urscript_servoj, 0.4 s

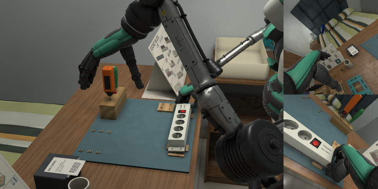R joints 79 97 -109 124 36 -33 57, 380 -375 28, 0 0 -100, 100 0 0, 5, tips 18 31 106, 19 60 108, 6 44 70, -10 41 62, -22 41 56. L joints 93 56 -43 98 72 -105 31, 496 299 462, 1 -1 -100, -100 0 -1, 96, tips 15 12 123, 21 -106 124, 4 -106 125, -13 -107 122, -28 -104 102. Torso joints 299. Base. Camera 287 948 775, 20 -87 -45, -98 -20 -3
servoj([1.3714, 1.6890, -1.9055, 2.1586, 0.6220, -0.5771, 0.9904]) # right
rq_move(241) # right
set_thumb([0.018, 0.031, 0.106]) # right
set_index([0.019, 0.060, 0.108]) # right
set_middle([0.006, 0.044, 0.070]) # right
set_ring([-0.010, 0.041, 0.062]) # right
set_little([-0.022, 0.041, 0.056]) # right
servoj([1.6309, 0.9858, -0.7569, 1.7111, 1.2519, -1.8390, 0.5405]) # left
rq_move(0) # left
set_thumb([0.015, 0.012, 0.123]) # left
set_index([0.021, -0.106, 0.124]) # left
set_middle([0.004, -0.106, 0.125]) # left
set_ring([-0.013, -0.107, 0.122]) # left
set_little([-0.028, -0.104, 0.102]) # left
set_torso([0.299])
set_base([0.000, 0.000, 0.0000])

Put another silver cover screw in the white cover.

servoj([1.3719, 1.6930, -1.8961, 2.1584, 0.6460, -0.5748, 0.9617]) # right
rq_move(234) # right
set_thumb([0.018, 0.030, 0.106]) # right
set_index([0.017, 0.064, 0.108]) # right
set_middle([0.006, 0.044, 0.073]) # right
set_ring([-0.009, 0.040, 0.066]) # right
set_little([-0.022, 0.041, 0.058]) # right
